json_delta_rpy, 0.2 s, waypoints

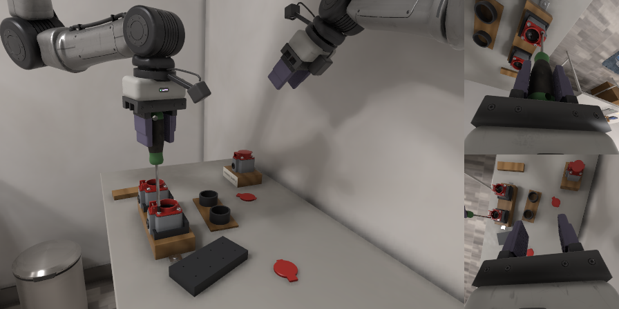R 289 -171 346, 29 60 -74, 91 -42 1, 50. L 84 21 242, 3 6 -100, -90 44 -1, 34. Base. Camera -353 -271 372, 91 30 -30, 33 -94 4

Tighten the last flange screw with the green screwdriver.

{"right": {"position": {"x": 0.0, "y": 0.1, "z": 0.0}}, "left": {"position": {"x": 0.2, "y": -0.1, "z": 0.1}, "rotation": {"roll": 0.0, "pitch": 0.2, "yaw": 9.0}, "grip": 0.00}, "base": {"forward": -0.1, "left": -0.2, "turn_left": 0.0}}
